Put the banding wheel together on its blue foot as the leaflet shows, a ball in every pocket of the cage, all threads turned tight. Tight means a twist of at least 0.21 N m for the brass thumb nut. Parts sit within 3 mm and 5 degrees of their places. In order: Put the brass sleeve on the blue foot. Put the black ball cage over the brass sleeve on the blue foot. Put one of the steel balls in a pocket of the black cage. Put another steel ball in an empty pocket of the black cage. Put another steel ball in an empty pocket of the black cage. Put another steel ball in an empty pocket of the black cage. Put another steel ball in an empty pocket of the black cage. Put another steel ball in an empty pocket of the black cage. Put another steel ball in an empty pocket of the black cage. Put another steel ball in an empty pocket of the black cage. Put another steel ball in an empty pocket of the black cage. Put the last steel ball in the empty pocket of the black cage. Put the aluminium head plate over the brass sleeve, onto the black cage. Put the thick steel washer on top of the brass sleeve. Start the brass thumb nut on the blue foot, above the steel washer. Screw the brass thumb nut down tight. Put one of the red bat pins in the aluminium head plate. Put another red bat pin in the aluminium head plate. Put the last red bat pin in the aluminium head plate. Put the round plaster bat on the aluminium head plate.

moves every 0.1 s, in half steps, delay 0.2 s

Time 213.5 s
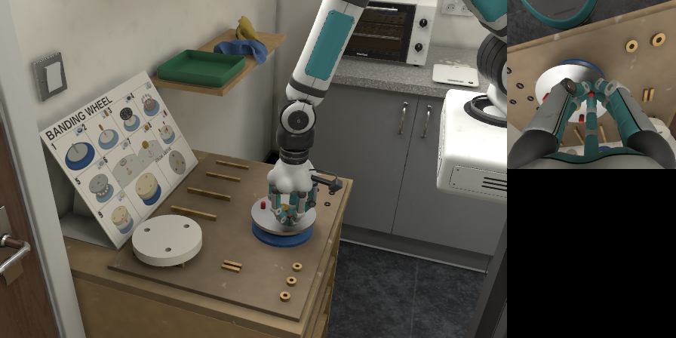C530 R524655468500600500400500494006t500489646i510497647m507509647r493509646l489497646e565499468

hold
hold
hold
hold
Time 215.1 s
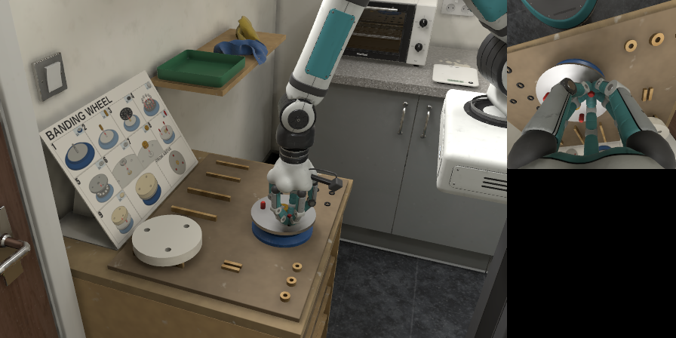C530 R524655468500600500400500494006t500489646i510497647m506509647r493509646l489497646e566499468

R503500500
R501500499
R501502499m486481484r512482485
R501506501
R501506501
R501506501
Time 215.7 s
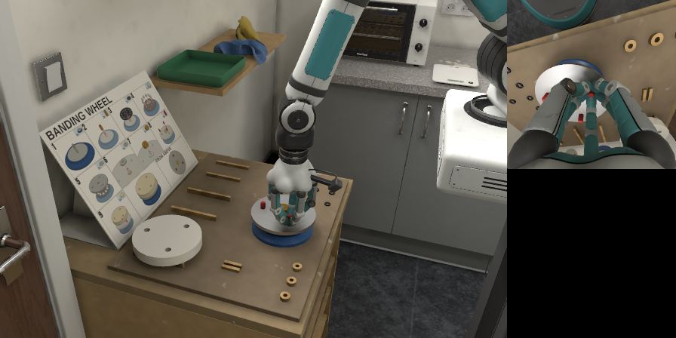C530 R524655467500600500400500494006t500489646i510497647m506509647r493509646l489497646e565500468

hold
hold
hold
Rt500508496i489504493m493490493r506490493l511504493
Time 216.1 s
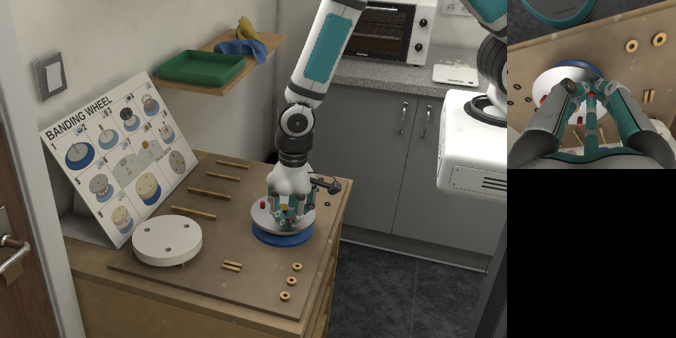C530 R523657467500600500400500494006t500489646i510497647m506509647r493509646l489497646e564500468

R504500501t500499500i499500500m499500500r500499500l501500500
Ri501500500m500501500r500501500l499500500
Rm500501500
Rt500500499i501500499m501500499r500500499l500500499
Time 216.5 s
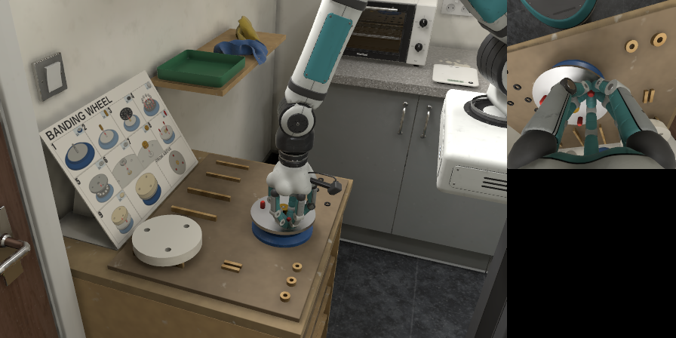C530 R524657467500600500400500494009t500487647i511496647m507509647r492510647l488496647e564500468

R501500501t500499499m501501499r500500499l500500499
Rt500495499i505498499m503504499r497504499l496499499
Rt500493500i508497500m505507500r496506500l493498500
Rt500495500m504505500r497505500l494498500
